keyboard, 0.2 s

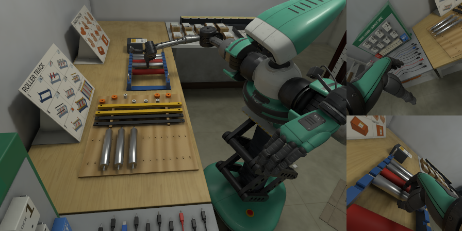R -132 656 1346, -3 97 26, -11 -26 96, 22, tips 15 21 124, 15 73 125, 6 43 73, -10 39 64, -21 39 57. L 274 408 371, 0 100 0, 96 0 28, 96, tips 15 12 123, 21 -106 124, 4 -106 125, -13 -107 122, -28 -104 102. Base. Camera 710, 3 62 78, 100 -4 0

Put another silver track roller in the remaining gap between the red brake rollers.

R> r14 x1 little -1 0 2
